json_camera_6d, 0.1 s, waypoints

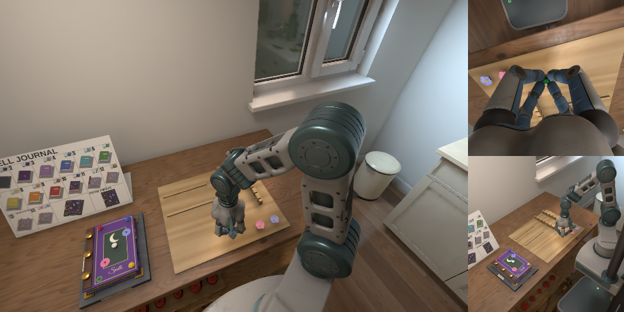R -17 245 741, 0 72 69, -80 -42 43, 14, tips 0 -16 157, 17 0 157, 0 16 157, -16 0 157. Base. Camera 790, 0 -73 -69
{"arm": {"position": [-0.017, 0.245, 0.741], "rotation": [-0.601, 0.550, -0.580, -0.799, -0.416, 0.434], "gripper": 0.014, "thumb": [0.000, -0.016, 0.157], "index": [0.017, 0.000, 0.157], "middle": [0.000, 0.016, 0.157], "ring": [-0.016, 0.000, 0.157]}, "base": [0.000, 0.000, 0.000]}

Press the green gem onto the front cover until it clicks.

{"arm": {"position": [-0.092, 0.264, 0.721], "rotation": [-0.594, 0.555, -0.582, -0.804, -0.408, 0.433], "gripper": 0.010, "thumb": [0.000, -0.014, 0.158], "index": [0.015, 0.000, 0.156], "middle": [0.000, 0.015, 0.157], "ring": [-0.014, 0.000, 0.156]}, "base": [0.000, 0.000, 0.000]}
